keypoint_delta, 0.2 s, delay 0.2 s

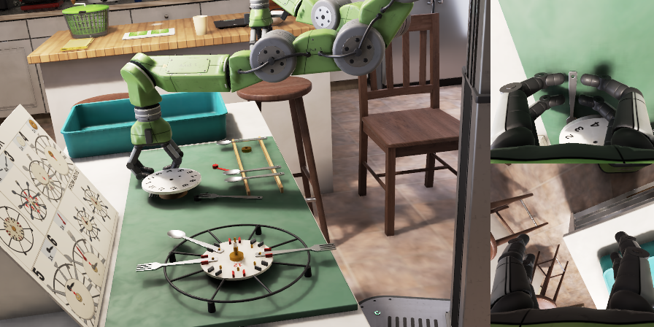R 28 378 1897, 0 100 0, -23 0 -97, 126, tips 18 -74 147, 18 74 147, -18 74 147, -18 -74 147. L -252 529 1283, 0 100 0, 100 0 3, 20, tips 18 19 130, 18 -18 131, -18 -18 131, -18 18 131. Base. Camera 1362, -3 37 93, 100 8 0

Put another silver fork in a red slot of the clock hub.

R500500500i500500500m500500500r500500500 L501504500495499500504499501t500500500i500500500m500500500r500501500 B500500500
